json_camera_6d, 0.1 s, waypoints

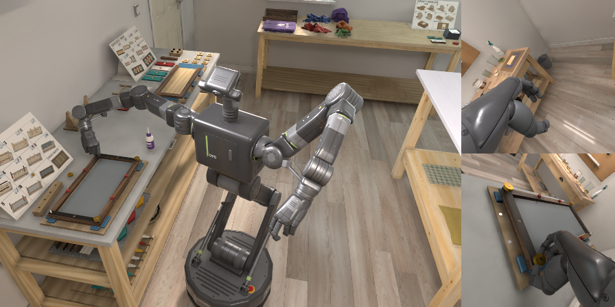R -671 7 1726, -1 80 60, 49 53 -69, 10, tips 18 29 106, 18 65 107, 6 45 64, -10 38 58, -22 41 51. L 164 240 1071, -2 79 62, 75 -40 52, 46, tips 15 -16 124, 24 -77 125, 6 -77 125, -10 -40 66, -22 -39 60. Base. Camera 1119, 1 -79 -62
{"right": {"position": [-0.671, 0.007, 1.726], "rotation": [0.870, -0.289, 0.399, 0.492, 0.530, -0.691], "gripper": 0.010, "thumb": [0.018, 0.029, 0.106], "index": [0.018, 0.065, 0.107], "middle": [0.006, 0.045, 0.064], "ring": [-0.010, 0.038, 0.058], "little": [-0.022, 0.041, 0.051]}, "left": {"position": [0.164, 0.240, 1.071], "rotation": [-0.658, -0.474, 0.585, 0.753, -0.399, 0.524], "gripper": 0.046, "thumb": [0.015, -0.016, 0.124], "index": [0.024, -0.077, 0.125], "middle": [0.006, -0.077, 0.125], "ring": [-0.010, -0.040, 0.066], "little": [-0.022, -0.039, 0.060]}, "base": [0.000, 0.000, 0.000]}

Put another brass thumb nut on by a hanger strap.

{"right": {"position": [-0.671, 0.006, 1.726], "rotation": [0.998, -0.024, 0.062, 0.065, 0.596, -0.800], "gripper": 0.000, "thumb": [0.018, 0.033, 0.105], "index": [0.019, 0.061, 0.106], "middle": [0.006, 0.045, 0.064], "ring": [-0.010, 0.038, 0.059], "little": [-0.021, 0.041, 0.052]}, "left": {"position": [0.164, 0.240, 1.071], "rotation": [-0.655, -0.479, 0.584, 0.756, -0.399, 0.519], "gripper": 0.045, "thumb": [0.015, -0.016, 0.124], "index": [0.024, -0.076, 0.125], "middle": [0.006, -0.078, 0.125], "ring": [-0.010, -0.040, 0.066], "little": [-0.021, -0.039, 0.059]}, "base": [0.000, 0.000, 0.000]}
